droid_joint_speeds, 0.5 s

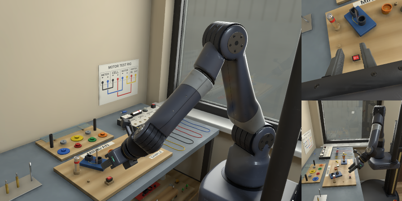R joints -63 35 102 111 -44 117, 402 347 96, 72 -2 -69, -2 -100 0, 36. Torso joints 463. Base. Camera -148 860 586, 57 -75 -33, -78 -62 6

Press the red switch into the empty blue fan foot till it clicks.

[0.00, 0.21, 0.01, -0.22, 0.08, 0.31, 0.67, 0.000, 0.000, 0.000, 0.000]
